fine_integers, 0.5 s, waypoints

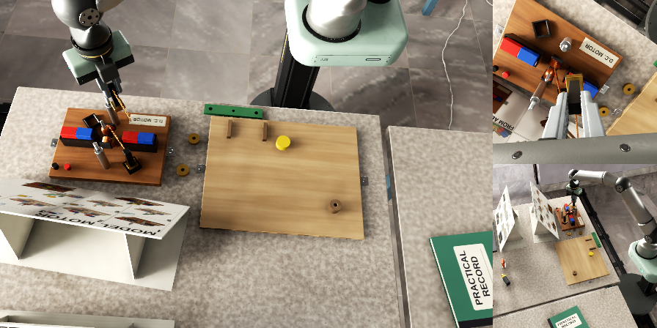R 370 -538 202, 0 1 -100, -50 87 1, 13. Base. Camera 894 -334 923, -43 8 -90, 5 100 6
36957,-53808,20231,-8087,30304,112,1319,0,0,0

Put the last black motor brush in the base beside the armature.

33395,-62616,17596,-8138,30293,71,19,0,-33,-1
